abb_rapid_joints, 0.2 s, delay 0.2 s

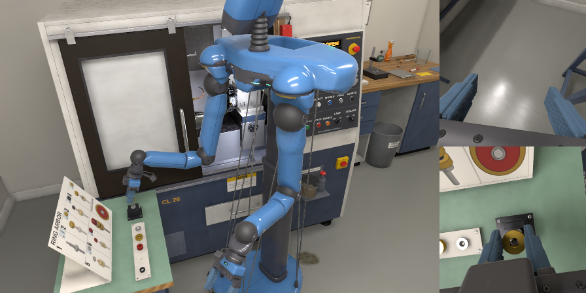R joints 18 6 103 0 -87 0, 526 -358 108, 34 -11 -93, -30 -95 0, 32. L joints 16 -12 117 3 -60 158, 495 325 126, 68 15 -72, -1 -98 -21, 94. Torso joints 802. Base. Camera 821 856 1068, -49 -70 -52, -81 59 -5
T_ROB_R: MoveAbsJ [17.7,6.0,102.7,-0.1,-87.4,-0.1], vmax, fine, tool0;
T_ROB_R: g_MoveTo 32.2;
T_ROB_L: MoveAbsJ [16.2,-12.5,116.9,3.3,-60.4,157.9], vmax, fine, tool0;
T_ROB_L: g_MoveTo 94.0;
Set_torso [802.2];
Set_base [0.0,0.0,0.0];

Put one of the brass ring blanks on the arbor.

T_ROB_R: MoveAbsJ [17.7,5.3,98.7,-0.1,-82.6,-0.1], vmax, fine, tool0;
T_ROB_R: g_MoveTo 0.0;
